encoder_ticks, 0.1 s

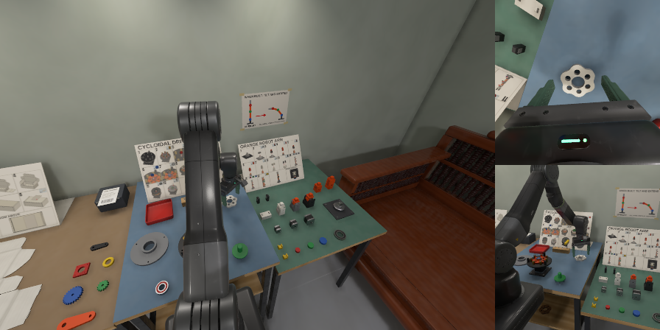R joints 13 56 77 1 47 -48, 592 -183 41, 1 1 -100, -58 81 0, 92. Torso joints 482. Base. Camera -85 -30 740, 76 -27 -58, -33 -94 0
2191,2679,2926,2055,2584,1497,92,482,0,0,2048

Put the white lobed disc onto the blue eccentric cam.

2189,2689,2926,2052,2575,1501,92,482,0,0,2048
